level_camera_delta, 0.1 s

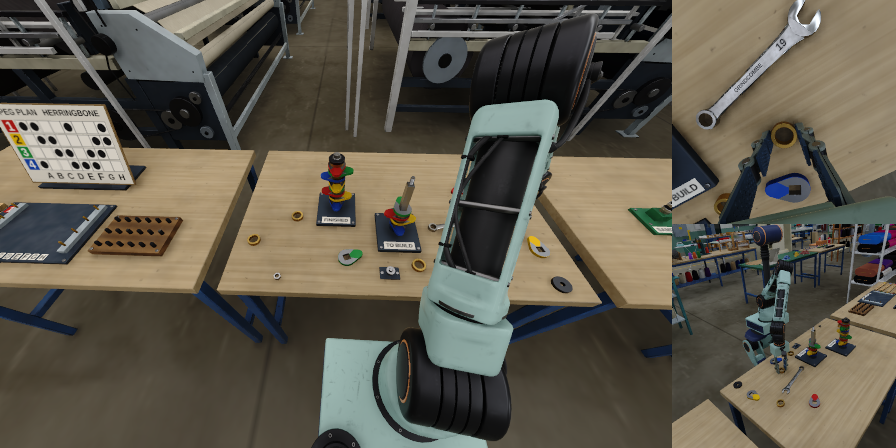R 425 615 399, -1 100 0, 95 0 -30, 41. Base. Camera 1487, 0 78 62, 100 0 0

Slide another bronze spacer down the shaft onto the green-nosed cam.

R497488502500501500496 B500500500
